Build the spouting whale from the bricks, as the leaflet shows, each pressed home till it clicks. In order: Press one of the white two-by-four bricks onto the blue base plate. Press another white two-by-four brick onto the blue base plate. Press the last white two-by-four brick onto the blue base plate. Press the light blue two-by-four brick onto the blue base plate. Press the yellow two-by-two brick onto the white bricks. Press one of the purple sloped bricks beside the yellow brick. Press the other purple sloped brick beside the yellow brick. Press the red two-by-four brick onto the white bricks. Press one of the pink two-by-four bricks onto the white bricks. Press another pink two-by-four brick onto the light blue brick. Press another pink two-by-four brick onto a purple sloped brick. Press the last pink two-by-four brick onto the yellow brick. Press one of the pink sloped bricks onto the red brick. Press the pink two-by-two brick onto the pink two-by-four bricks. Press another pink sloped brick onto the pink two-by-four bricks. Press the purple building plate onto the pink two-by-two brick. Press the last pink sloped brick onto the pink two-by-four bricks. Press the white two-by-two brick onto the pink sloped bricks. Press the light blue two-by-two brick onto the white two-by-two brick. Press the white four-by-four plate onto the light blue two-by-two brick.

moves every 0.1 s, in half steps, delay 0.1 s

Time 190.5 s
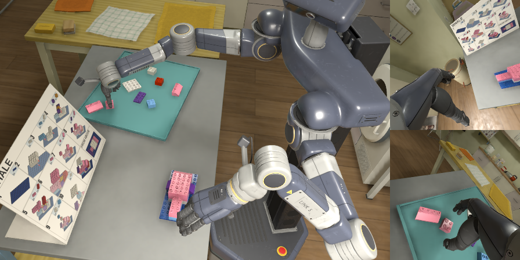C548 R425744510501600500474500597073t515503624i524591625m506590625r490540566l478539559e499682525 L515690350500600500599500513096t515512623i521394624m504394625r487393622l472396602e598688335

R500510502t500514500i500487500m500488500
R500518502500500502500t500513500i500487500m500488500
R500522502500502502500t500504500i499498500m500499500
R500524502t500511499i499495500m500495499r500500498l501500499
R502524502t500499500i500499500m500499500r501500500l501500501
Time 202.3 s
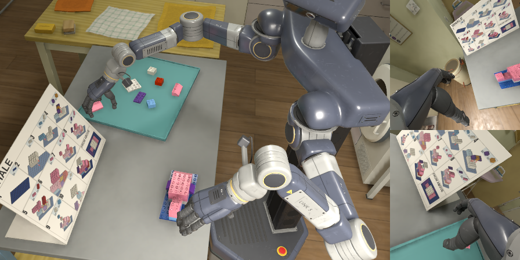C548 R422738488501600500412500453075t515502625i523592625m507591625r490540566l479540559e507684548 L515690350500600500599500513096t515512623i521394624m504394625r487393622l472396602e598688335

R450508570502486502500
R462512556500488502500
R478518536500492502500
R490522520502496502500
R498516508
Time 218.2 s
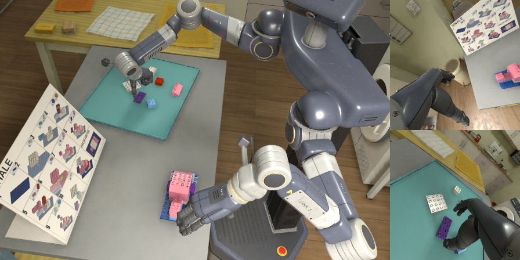C548 R455744525500600500532500595072t515501625i522594626m506581623r490541566l479539560e504666542 L515690350500600500599500513096t515512623i521394624m504394625r487393622l472396602e598688335

Rt500489498i494510498m501471457
Rm501487470
Rm501497488
Rm500499495
Rm500500498
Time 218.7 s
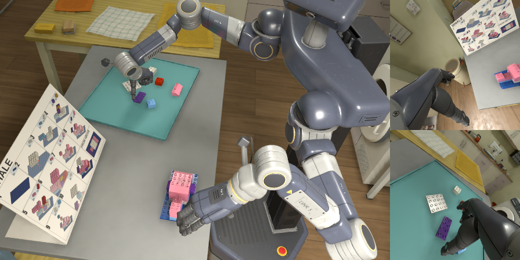C548 R455744525500600500532500595072t515488623i515606624m506543576r490541566l479539560e504666542 L515690350500600500599500513096t515512623i521394624m504394625r487393622l472396602e598688335

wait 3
R502502500t500510502i500496502
R500506500t500516501i500488502
R500512500500498500500t500509501
R502516500t500505500
R500518500t500503500i500496500
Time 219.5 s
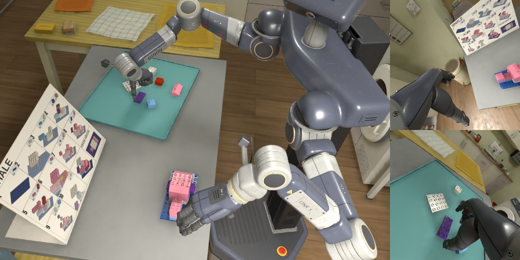C548 R454746525500600500532500595053t515501624i515595626m506544575r490541566l479539560e504667542 L515690350500600500599500513096t515512623i521394624m504394625r487393622l472396602e598688335

R500518500i500496500
R502518500t500504500m500500499
R502516502t501513500i501489501m500500497r500500498l500500498
R500512502t500504500i500497500m500500499r500499500l500500499
R500506502t500496500i500502499m500500501r500500501l500500501
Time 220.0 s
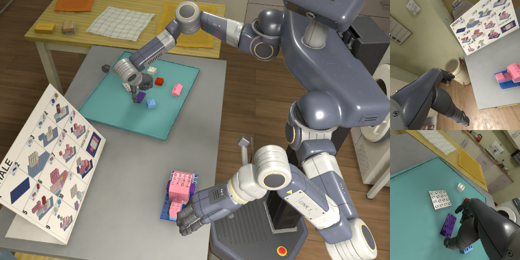C548 R454751524500600500531500595044t515507624i515588626m506544573r490541565l479539559e503671541 L515690350500600500599500513096t515512623i521394624m504394625r487393622l472396602e598688335

Rl500500501
R502500500
hold
R502500502
hold
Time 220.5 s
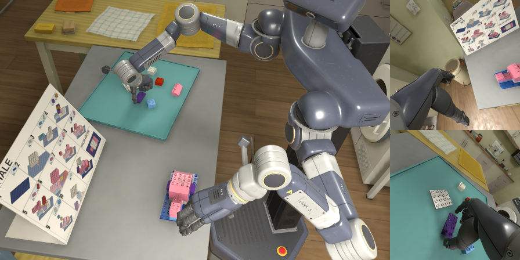C548 R454752524500600500531500595049t515503624i515590625m506544574r490540566l479539559e503671540 L515690350500600500599500513096t515512623i521394624m504394625r487393622l472396602e598688335

R502500502500498500500
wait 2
R502500502
R502504502
R502514502
R502520502500500502500
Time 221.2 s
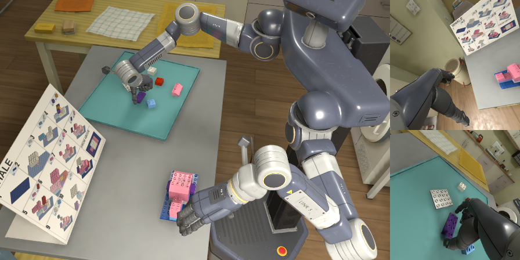C548 R454752524500600500531500595049t515503624i515590625m506544574r490540566l479539559e503672541 L515690350500600500599500513096t515512623i521394624m504394625r487393622l472396602e598688335

R502516502
R502516502t501501500
hold
hold
hold
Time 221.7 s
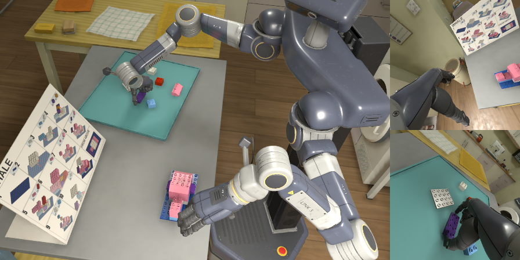C548 R454754525499600501531500595049t514503624i515590625m506544574r490540566l479539559e503673540 L516690349500600500599500513096t515512623i521394624m504394625r487393622l472396602e598688335

Rt501502500
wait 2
Rt501504496i500495493
Rt501506493
Rt501506493i500495492
Rt501506493i500496493
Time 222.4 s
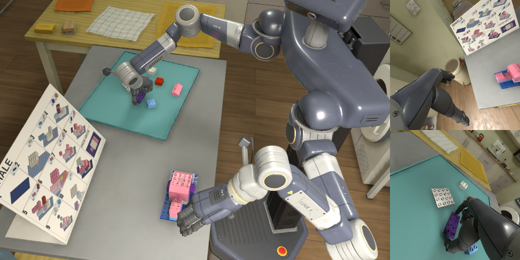C548 R454755524499600499530501595045t514505620i515585619m506544574r490540566l479539559e503673541 L516690350500600500599500513096t515512623i521394624m504394625r487393622l472396602e598688335

Rt501507491i501496492
Rt500506497i500497501
Rt500505501i501496503m500500498r500500498l500500499
Rt500504502i501494501m500500497r500500497l500500498
R502502500t500505498i501494497
